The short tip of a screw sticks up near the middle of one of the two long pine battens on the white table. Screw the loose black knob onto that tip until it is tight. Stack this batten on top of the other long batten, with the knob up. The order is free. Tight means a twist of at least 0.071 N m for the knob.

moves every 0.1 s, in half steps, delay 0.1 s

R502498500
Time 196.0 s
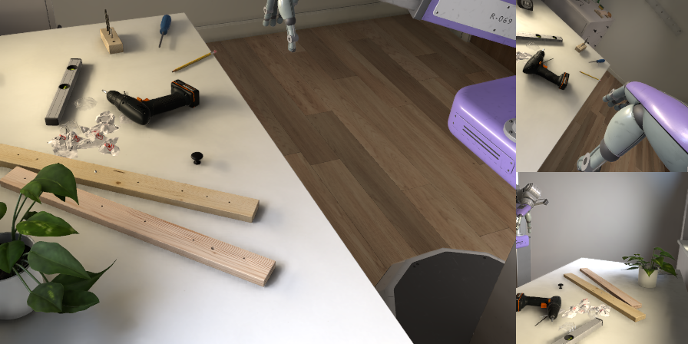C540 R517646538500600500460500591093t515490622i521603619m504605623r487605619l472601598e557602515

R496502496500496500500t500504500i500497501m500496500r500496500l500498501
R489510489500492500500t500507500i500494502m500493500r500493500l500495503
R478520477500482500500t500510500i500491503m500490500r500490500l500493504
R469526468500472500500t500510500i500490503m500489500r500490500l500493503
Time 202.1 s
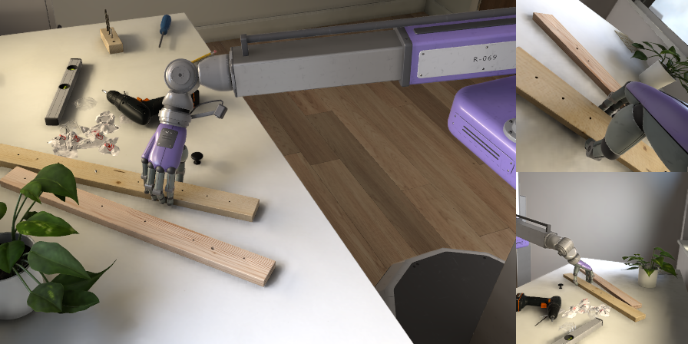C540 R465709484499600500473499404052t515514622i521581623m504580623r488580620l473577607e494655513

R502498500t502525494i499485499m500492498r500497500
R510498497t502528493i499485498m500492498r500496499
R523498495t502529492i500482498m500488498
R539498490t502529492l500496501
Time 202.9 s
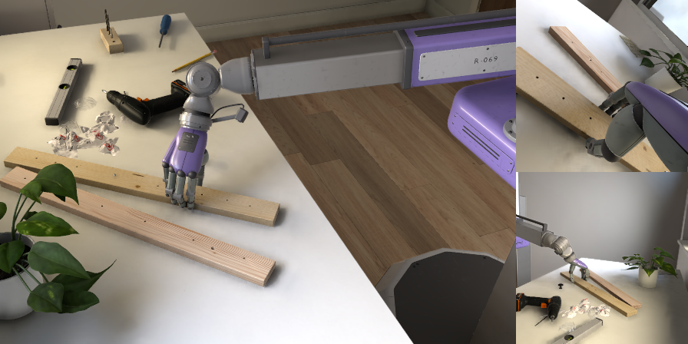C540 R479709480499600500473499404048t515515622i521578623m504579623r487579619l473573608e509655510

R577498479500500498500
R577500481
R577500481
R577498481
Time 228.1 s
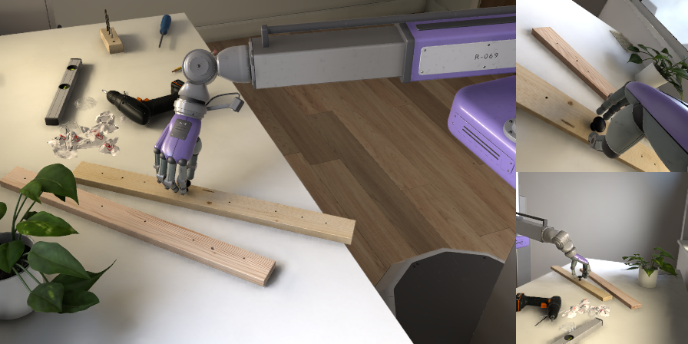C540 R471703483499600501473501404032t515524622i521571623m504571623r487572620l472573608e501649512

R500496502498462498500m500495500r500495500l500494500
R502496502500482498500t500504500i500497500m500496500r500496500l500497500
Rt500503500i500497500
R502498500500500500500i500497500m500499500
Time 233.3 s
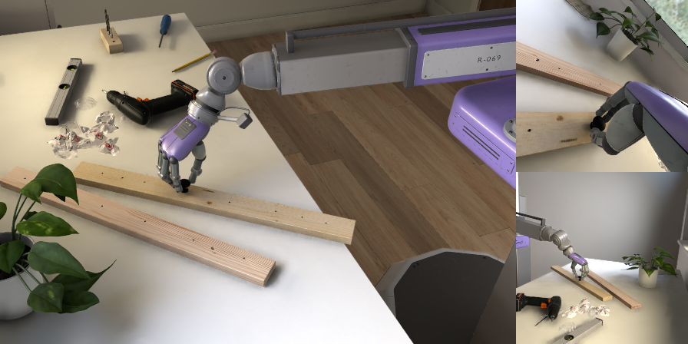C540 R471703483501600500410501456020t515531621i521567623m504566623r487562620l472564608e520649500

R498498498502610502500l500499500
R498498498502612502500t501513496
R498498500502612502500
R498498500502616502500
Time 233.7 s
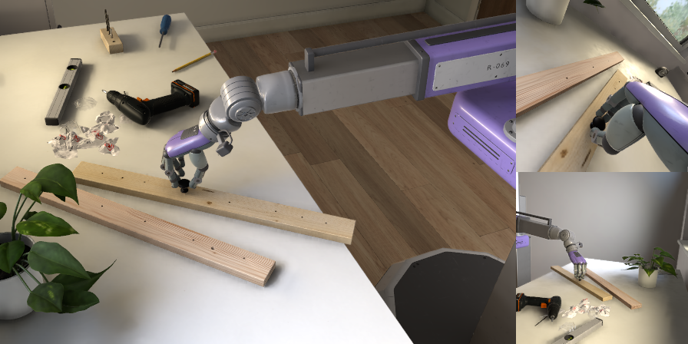C540 R471703482501600499406501534019t515531622i521566623m504565623r487560620l472562608e522649481

R498498500502614500500
R498496502502608500500
R498496502504596500500t501510497i500495499m500495498
R500498502502572498500t500503499i500499500m500499500
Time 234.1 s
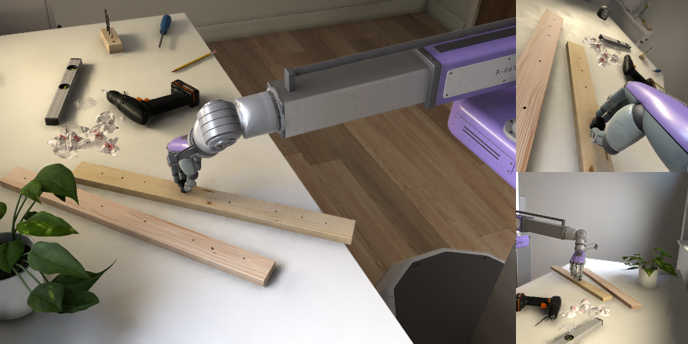C540 R471703483499600499458501591019t515531622i521566623m504565623r487560620l472562608e508649467

R500496502502544498500t500499500i500501500m500501500
R500496502502506498500r500501500l500501500
R500498500500472500500i500501500m500501500r500502500l500502500
R502498500500438500500t500499500i500501500m500501500r500502500l500502500
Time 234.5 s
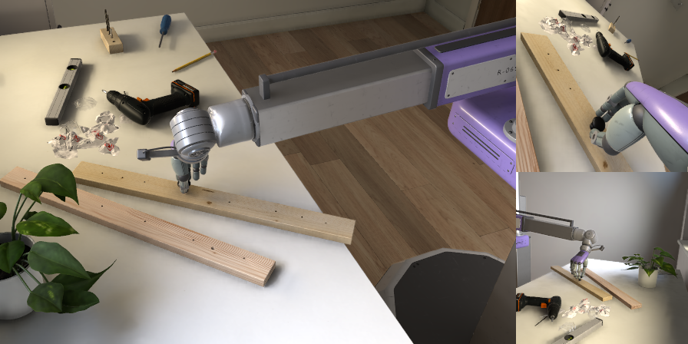C540 R470702483500600500478500598023t515529622i521567623m504567623r487561620l472563608e505649465

R502498500500414500500t500497500i500503500m500504500r500504500l500504500
R504498500500398500500t500496500i500503500m500505500r500504500l500504500
R504498500498390500500m500503500
R504498500498386502500t500498500r500505500l500505500
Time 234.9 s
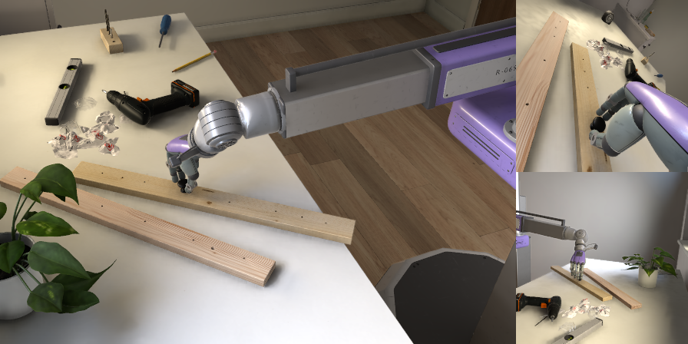C540 R471703482501600500424500565030t515526622i521570623m504571624r487565620l472567608e519649477

R504498502498386502500m500500499r500506500l500506500
R504496502498388502500t500499500
R502496502498390502500
R502496504498388502500
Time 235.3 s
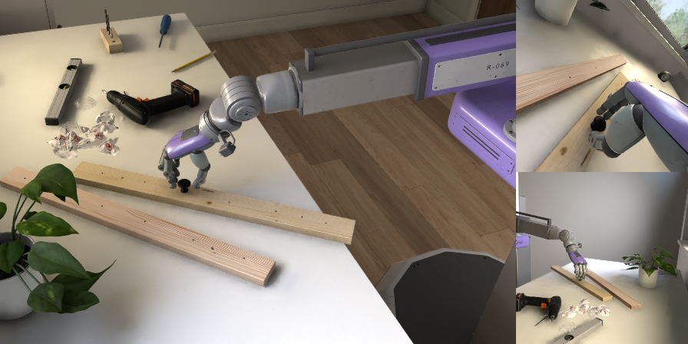C540 R471703482501600501401501489031t515525622i521571623m504571623r487571620l472573608e522649496

R500496504498386502500
R500496502498384500500
R500496502496386500500
R500496502496392498500
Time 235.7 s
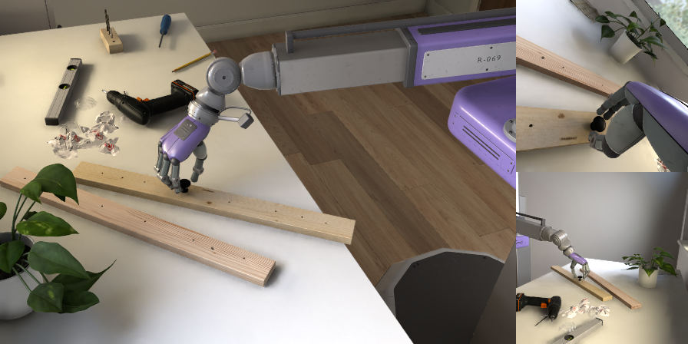C540 R471703483500600502441501419031t515525622i521571623m504571623r487571620l472574608e508649510

R500496502498402498500t500502500m500499500r500498500
R500496502498426498500t500505500i500497500m500496500r500494500l500497500
R502496502498452498500
R502496502498474498500t500504500i500496500m500496500r500496500l500496500
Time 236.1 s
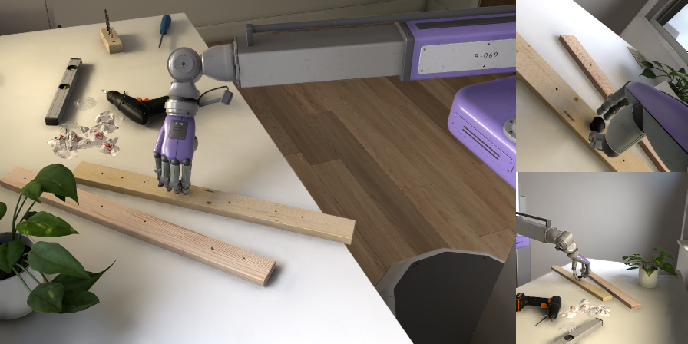C540 R471703483499600501499501400026t515528622i521569623m504569623r487568620l472572608e493649512

Rt500503500i500496500m500496500l500496500
Rt500500499i500499500m500501500r500498500l500495500
Rt500505498i500499499m500500499r500498500
R502498500500504500500t501511497i500497499m500498499
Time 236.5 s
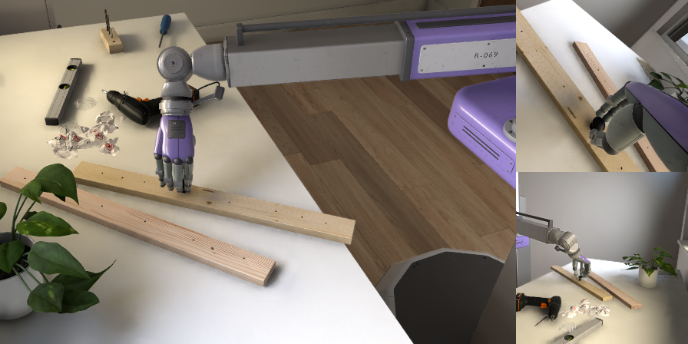C540 R471702483500600500506500400023t515529622i521567623m504567623r487565620l472567608e491649512

R502498500500516500500t501513496i500494499m500497499
R502498498500532500500t501509498i500495500
R502498498500560500500i500494499r500499500l500499500
R502498498500584500500t501509497m500496499l500498500
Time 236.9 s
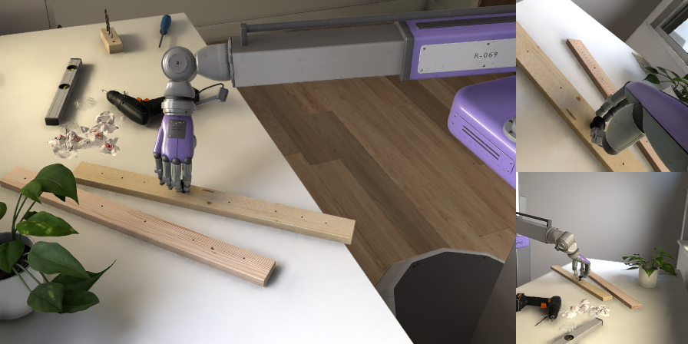C540 R471702483500600500489500401021t515531621i521567623m504567622r487563620l472565608e498649512

R502500498500602502500t501511496i499494498
R500500498502610502500t501513496i499493499m500495499
R500498498502614502500
R500498498500614502500
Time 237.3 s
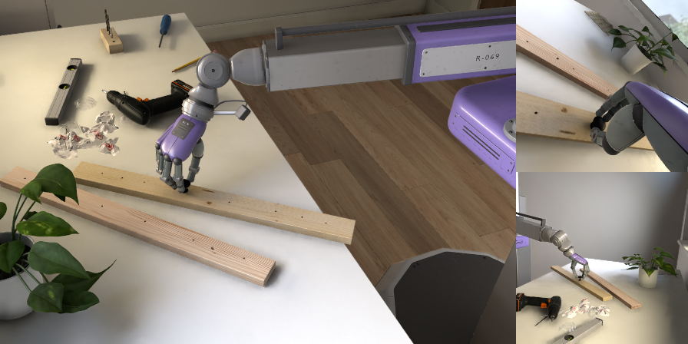C540 R471703483501600500432501427020t515532621i521566623m504567622r487562620l472564608e512649508

R500500498500614502500i500492498
R500500498502610502500
R498500500502610502500
R498500500502614502500
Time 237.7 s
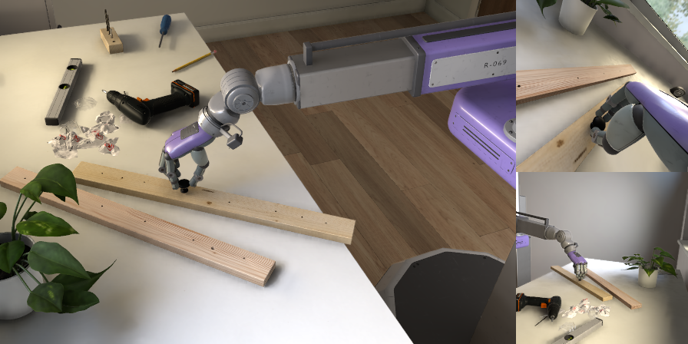C540 R471703482501600499400501500020t515532621i521566623m503567623r487562620l472564608e523649492

R498498500504614500500
R498498502504614500500
R498498502502608500500
R500498502502600500500t502510497i499494499m501496499
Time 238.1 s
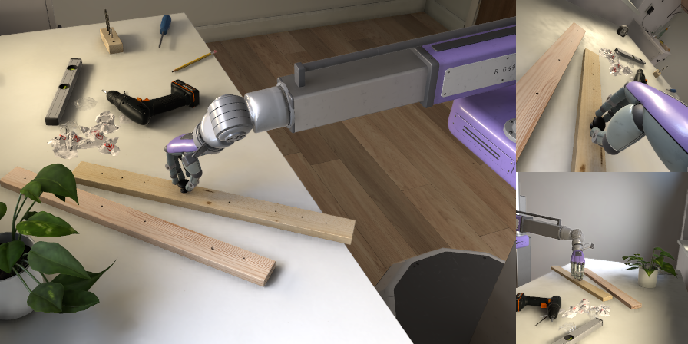C540 R471702482499600499440500580020t515531621i521566623m503566623r487562620l472564608e513649469

R500498502502576498500t501504499i500498500m500499500
R500498502502550498500t500499500i500501500m500501500
R502498502500512498500r500501500l500501500
R502500502500478498500i500501500m500501500r500502500l500502500
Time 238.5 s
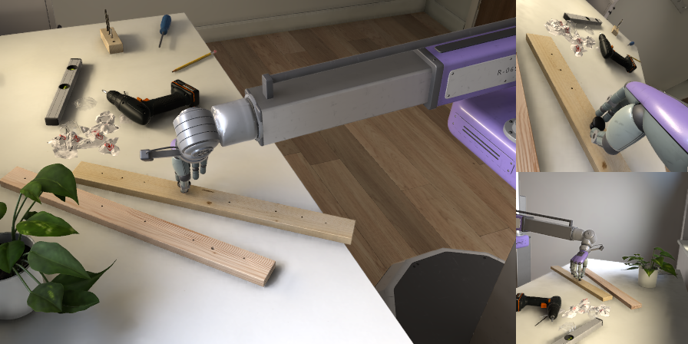C540 R470702482499600500482500598022t515530622i521567623m504567623r487562620l472564608e503649464

R502500502500444498500t500499500i500501500m500501500r500502500l500502500
R502498500500418500500t500498500i500503500m500503500r500503500l500503500
R504498500500400502500t499497500i500503500m500503500r500503500l500503500
R504498500500390502500t499497500i500501500
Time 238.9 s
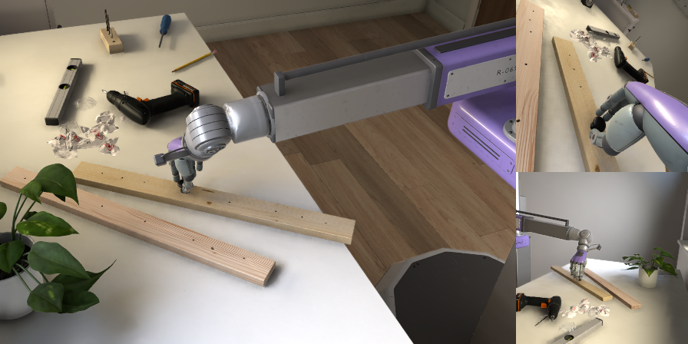C540 R471703482501600500442500582026t515528622i521569623m504570623r487565620l472567608e515649472

R504498500500386500500t500497500r500504500l500504500
R504496502500384502500r500505500l500506500
R504496502498386502500i500501500
R502496504498390502500t500499500
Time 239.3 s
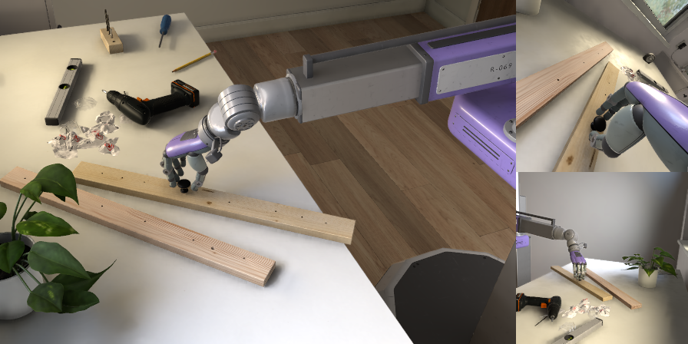C540 R471703482501600501401501512030t515525622i521570623m504571623r487571620l472572608e523649490

R502496504498390502500
R502496502498388502500
R500496502496384500500
R500496502496384500500
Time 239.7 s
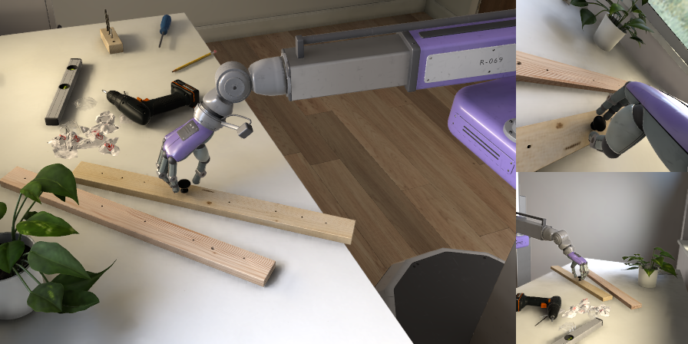C540 R472703483500600502423501437031t515525622i521571623m504571623r487572620l472574608e514649507

R500496502498392500500
R500496504498398500500t500501500m500499500r500498500l501501500
R500496502498422498500t500504500i500496500m500495500r500495500l501497500
R500496502498446498500r500494500
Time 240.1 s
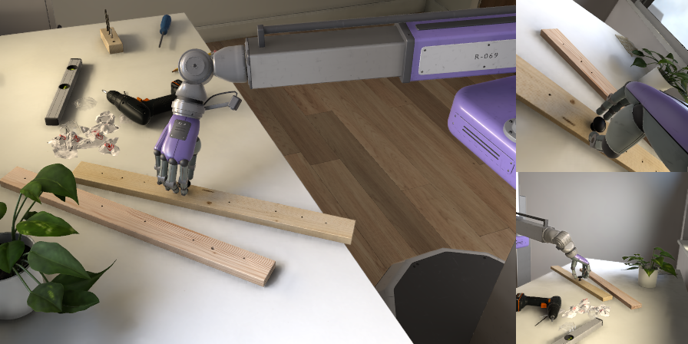C540 R472703483499600501480501402031t515525622i521571623m504571623r487571620l472574608e499649512

R500496500498482498500t500504500i500495500m500495500r500495500l500496500
R500496500498518500500t500501500m500499500l500496500
R502498500500554500500t501505499m500499500r500496500l500493500
R502498500500580500500t501511497i499495499m501497499
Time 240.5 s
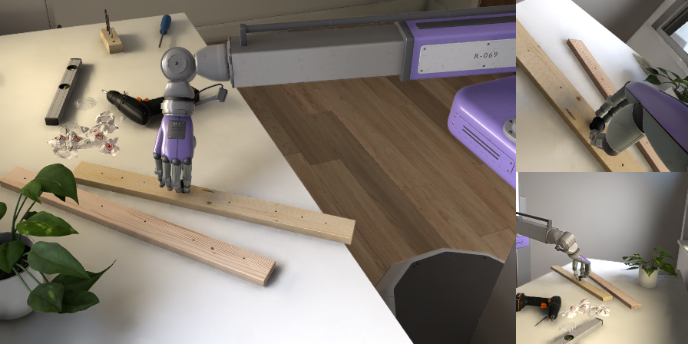C540 R471703483500600500496500400023t515528622i521566623m504566623r487565620l473569608e494649512

R502498498500598500500t502514495i499493498m501496498
R502498498500608500500t501512496
R502498498500614502500t501513496i500491498m500494498r500498500l500498500
R500498498502616502500i500490498
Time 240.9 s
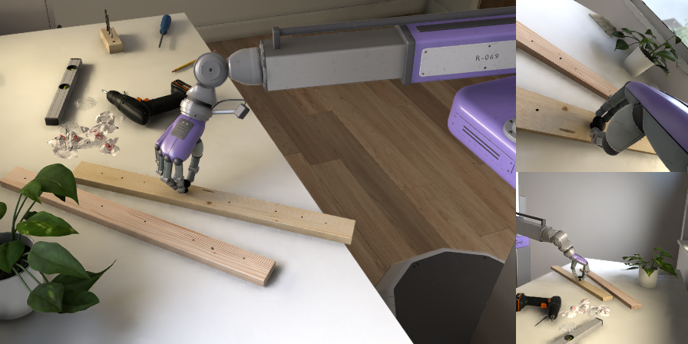C540 R471703483501600500435501424020t515531621i521567623m504566623r487562620l473564608e511649509

R500498498502614502500
R500498498502610502500t501512496
R500498498502612502500
R498498498502614502500
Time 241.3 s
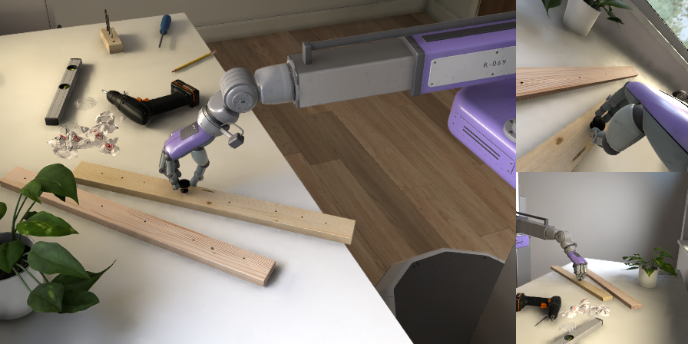C540 R471703483501600500400501496020t515531621i522566623m504565623r487560620l473562608e523649493

R498498500502614502500
R498498500502614500500
R498498502502610500500
R498496502502604500500t501511497i499492499m500495499
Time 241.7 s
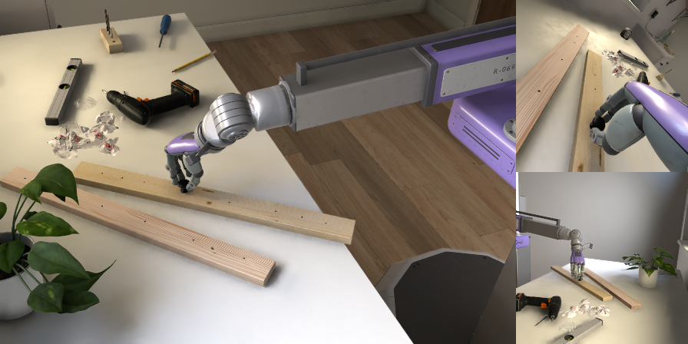C540 R471703482500600499437501577019t515531621i522566623m504565623r487560620l473562608e513649470

R500496500502582498500t500505499i500497500m500498500
R500498502502556498500t500501500i500501500m500501500
R500498502502520498500t500500499r500501500l500501500
R500498500502486498500t500500499i500502500
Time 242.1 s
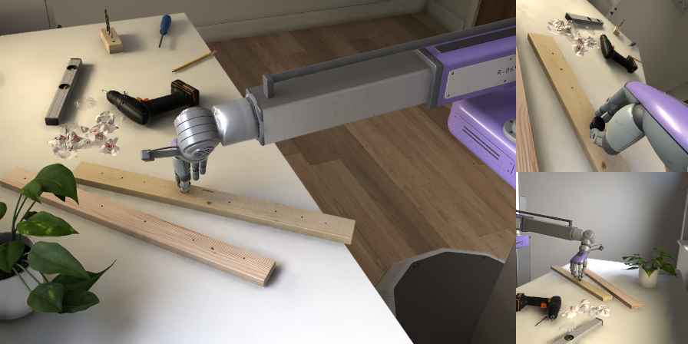C540 R470703483499600500481500598021t515530622i522566623m504566623r487560620l473562608e504649465

R502498500500450500500t500500499i500502500m500501500r500502500l500502500
R502498500500422500500t500498500i500502500m500502500r500503500l500503500
R504498500500404500500t500496500i500503499m500505499r500504500l500504500
R504498500500394500500t500497500i500501499m500503499
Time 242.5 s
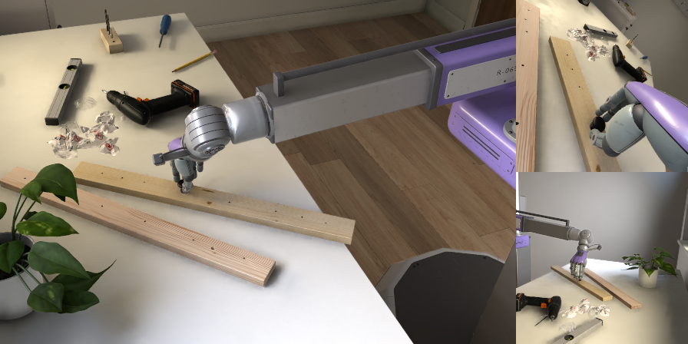C540 R470703482500600500452500588024t515528621i522568624m504567623r487562620l473564608e511649468

R504498500498386502500t500498500i500501499m500502500r500504500l500504500
R504496500498384502500t500499501r500506500l500507500
R504496502498388502500t500499501i499501501r500506500
R502496504498388502500i499501500
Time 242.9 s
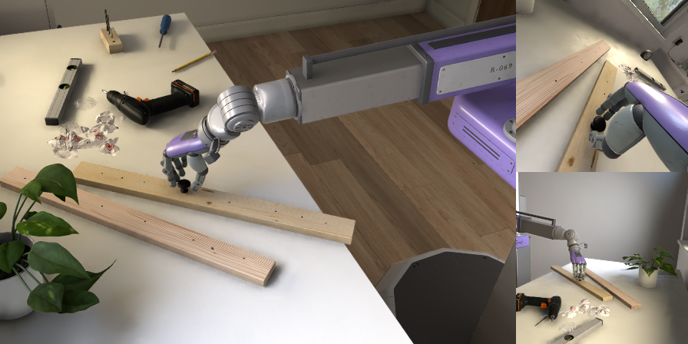C540 R471703482501600501401501516030t515525622i522570623m504571623r487569620l473571608e523649489

R502496504498390502500t500499500
R502496504498386502500
R502496502498386500500
R500496502496384500500
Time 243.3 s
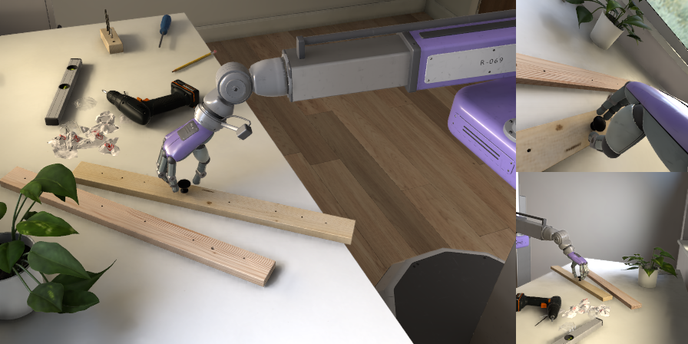C540 R472703483500600502420501440032t515524622i521571623m504571623r487572620l473573608e515649506

R500496502496388500500
R500496504498398500500i500502500r500499500l500502500
R500496502498418498500t500504500i500499500m500496500r500495500l500498500
R500496502498442498500t500505500i500497500m500495500r500494500l500497500
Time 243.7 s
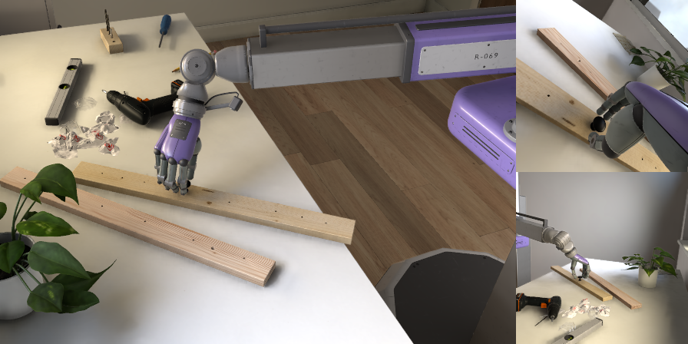C540 R471703483499600501485501401032t515524622i521572623m504571623r487571620l473574608e496649512

R500496502498466498500i500494500m500495500r500495500l500496500
Rt500504500i500498500m500497500l500495500
R500498500500496500500i500498500m501500500l500496500
R502498500t500499500i500497500
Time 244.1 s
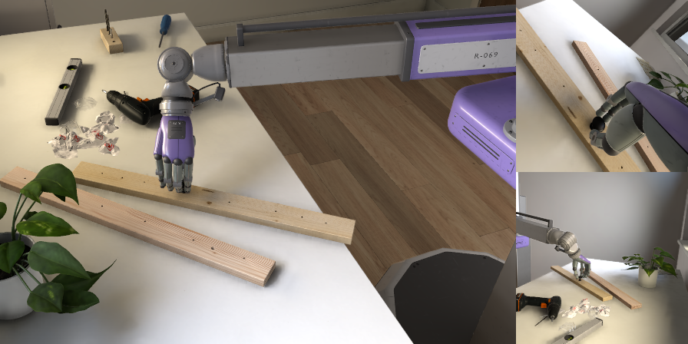C540 R471703483500600500506500400023t515529622i521567623m504566623r487565620l472568608e491649512

hold
R502498500500510498500t500504499i500501500m500498499r500498500l500498500
R502498500500526498500t501510497i500498499m500497499r500497500l500497500
R502498500500550500500
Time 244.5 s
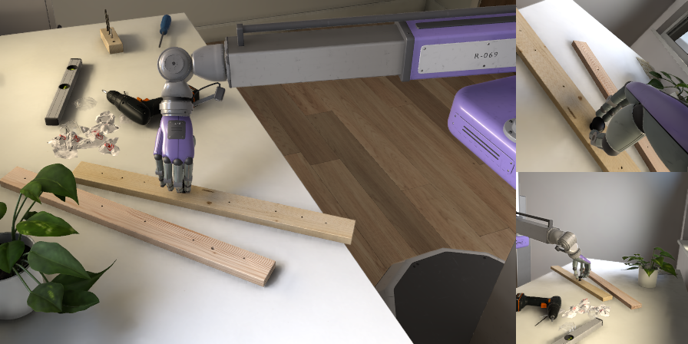C540 R471703483500600500501500400023t515529622i521567623m504566623r487564620l472566608e493649512

R502498500500574502500t501509497i500496499m500496499
R502498498500594502500t501510497i500495499
R502498498500606502500t501511497i500494499m500495498
R502498498500612502500t501512497i500493499
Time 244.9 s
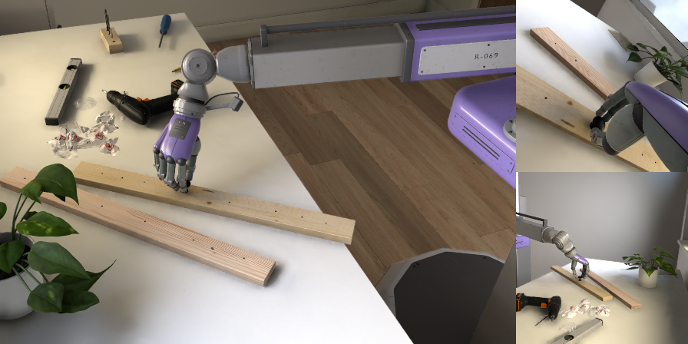C540 R471703483501600500455501411021t515531621i521567622m504566623r487562620l472564608e505649511

R500498498500614502500t501513496m500494498
R500498498502614502500
R500498498502610502500i499492498
R498498498502610502500
